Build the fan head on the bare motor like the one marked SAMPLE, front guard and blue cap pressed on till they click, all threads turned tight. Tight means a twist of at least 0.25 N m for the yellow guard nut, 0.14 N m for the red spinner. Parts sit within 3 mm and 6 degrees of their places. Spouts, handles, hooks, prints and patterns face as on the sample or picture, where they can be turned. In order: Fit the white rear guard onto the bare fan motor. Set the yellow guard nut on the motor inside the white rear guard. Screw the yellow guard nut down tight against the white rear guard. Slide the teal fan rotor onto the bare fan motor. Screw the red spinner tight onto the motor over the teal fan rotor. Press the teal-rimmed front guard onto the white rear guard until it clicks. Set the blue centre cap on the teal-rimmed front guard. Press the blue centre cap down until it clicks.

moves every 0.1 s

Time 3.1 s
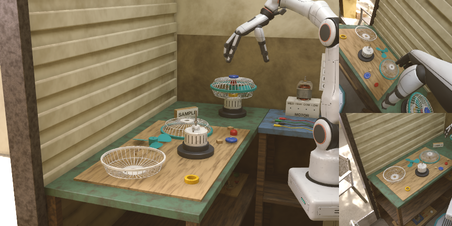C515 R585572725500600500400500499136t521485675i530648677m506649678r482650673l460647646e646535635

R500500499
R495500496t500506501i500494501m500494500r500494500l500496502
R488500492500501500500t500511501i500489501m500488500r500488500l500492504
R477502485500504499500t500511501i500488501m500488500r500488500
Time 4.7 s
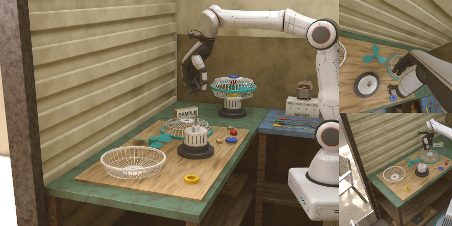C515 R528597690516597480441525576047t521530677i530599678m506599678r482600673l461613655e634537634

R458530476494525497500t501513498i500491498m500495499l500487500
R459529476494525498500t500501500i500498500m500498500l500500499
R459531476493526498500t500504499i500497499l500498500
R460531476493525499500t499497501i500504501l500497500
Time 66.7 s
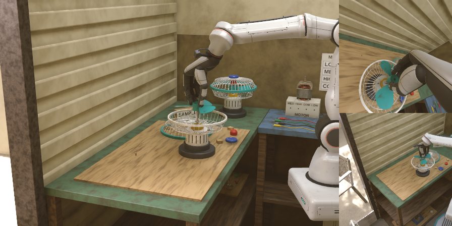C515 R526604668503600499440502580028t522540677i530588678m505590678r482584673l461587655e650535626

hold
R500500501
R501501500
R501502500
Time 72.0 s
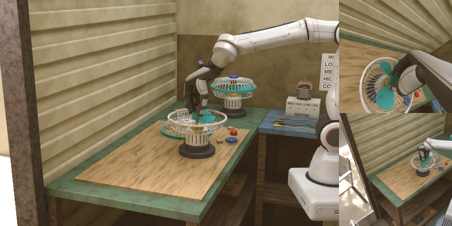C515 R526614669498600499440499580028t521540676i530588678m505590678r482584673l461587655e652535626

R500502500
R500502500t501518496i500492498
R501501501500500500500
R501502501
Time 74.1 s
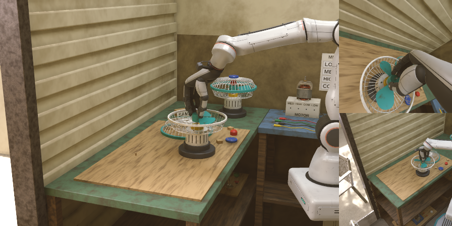C515 R526616669499600498439501580028t521540677i530588678m505590678r482584673l461587655e651535626

R500499500t500504499i500498499m500498499
R500498500t500499500i500501500m500501500r500501500l500501500
Rt500499500i500501500m500501500r500502500l500502500
R501498500t500498500i500502500m500502500r500503500l500503500
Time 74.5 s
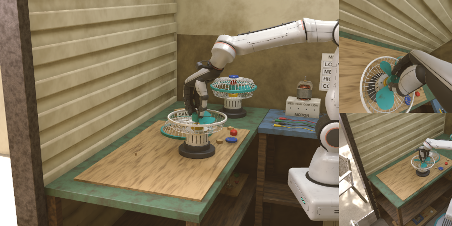C515 R526616669499600498440501580031t521538677i530589678m505592678r482585673l461587655e651535626

R501497500t500498500i500503500m500502500r500503500l500503500
R501491500t500494500i500508500m500506500r500508500l500508500
R501485501i500509500m500507500r500514500l500513500
R504476504500499500500t500497500l500513500
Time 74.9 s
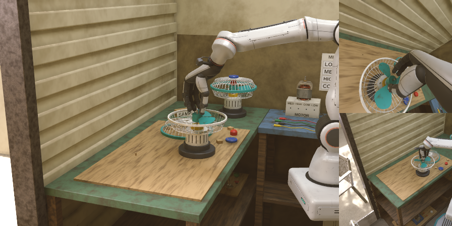C515 R526611669499600498439501580044t521532677i530598678m505599678r482596673l461599655e652535626

R508471508500497500500i500504500r500508500
R516475518500493500500
R523484528501489500500
R528496534501486500500
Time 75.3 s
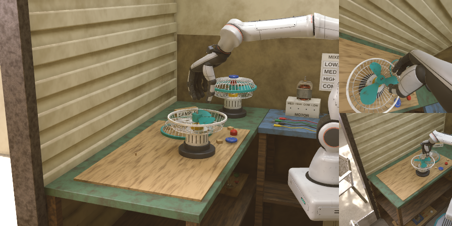C515 R534602678499600499430500571046t521532677i530600678m505600678r482601673l461604655e657536623

R530504536500484500500
R530510537500484500500
R527514534501485500500
R527518532502484500500
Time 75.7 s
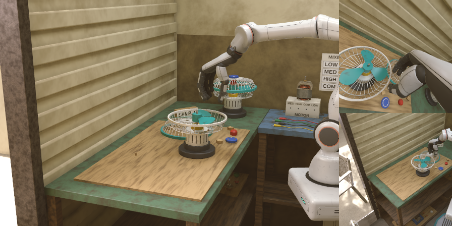C515 R546607694500600499415500552046t521532677i530600678m505600678r482601673l461604655e660536619

R526521531502484500500
R525523530501484500500
R524525529501484499500
R525529530501483499500
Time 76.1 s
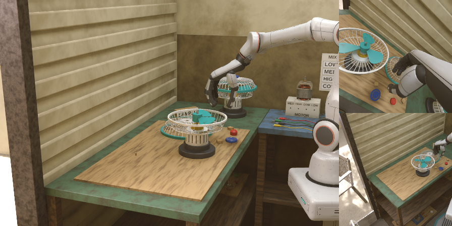C515 R557618707500600500405500530046t521532677i530600678m505600678r482601673l461604655e654535620

R525533531501482500500
R525537531501481500500
R525539530501481499500
R523539528501485499500
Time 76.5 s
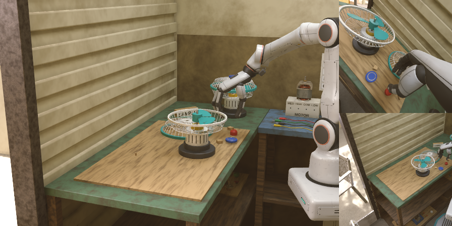C515 R568634720500600501400500502046t521532677i530600678m505600678r482601673l461604655e645535634

R518534522501491500500
R513526515500495500500
R508517509
R504508504501500499500
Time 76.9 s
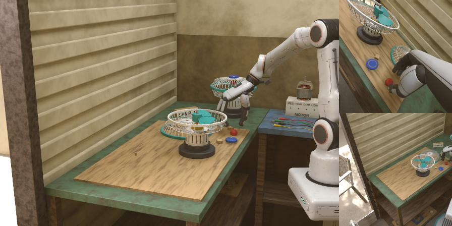C515 R573645727499600500400499496046t521532677i530600678m505600678r482601673l461604655e641537645

hold
hold
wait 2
R500499499
hold
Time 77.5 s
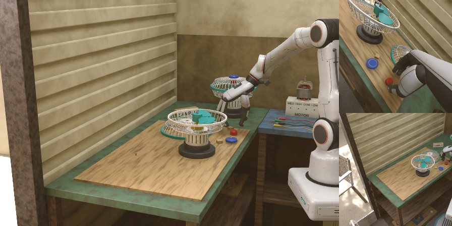C515 R573644727500600501400500496046t521532677i530600678m505600678r482601673l461604655e641537645

hold
R499507499
R499514499
R500517499
